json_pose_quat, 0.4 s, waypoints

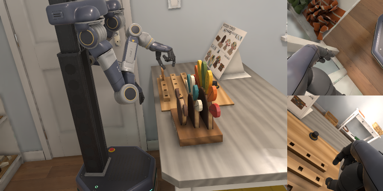R 390 -62 936, 21 -6 -98, 97 13 20, 19, tips 15 23 124, 15 70 125, 7 43 74, -10 40 66, -22 39 59. L 92 360 562, -42 0 -91, -91 0 42, 96, tips 15 12 123, 21 -106 124, 4 -106 125, -13 -107 122, -28 -104 102. Base. Camera 469 -1275 1310, -17 90 -40, 99 13 -11
{"right": {"position": [0.390, -0.062, 0.936], "rotation": [0.098, 0.657, 0.746, 0.047], "gripper": 0.019, "thumb": [0.015, 0.023, 0.124], "index": [0.015, 0.070, 0.125], "middle": [0.007, 0.043, 0.074], "ring": [-0.010, 0.040, 0.066], "little": [-0.022, 0.039, 0.059]}, "left": {"position": [0.092, 0.360, 0.562], "rotation": [0.152, 0.691, -0.690, -0.153], "gripper": 0.096, "thumb": [0.015, 0.012, 0.123], "index": [0.021, -0.106, 0.124], "middle": [0.004, -0.106, 0.125], "ring": [-0.013, -0.107, 0.122], "little": [-0.028, -0.104, 0.102]}, "base": [0.000, 0.000, 0.000]}

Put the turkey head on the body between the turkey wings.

{"right": {"position": [0.354, 0.069, 0.933], "rotation": [-0.077, 0.659, 0.715, 0.220], "gripper": 0.018, "middle": [0.006, 0.044, 0.073], "little": [-0.021, 0.039, 0.060]}}
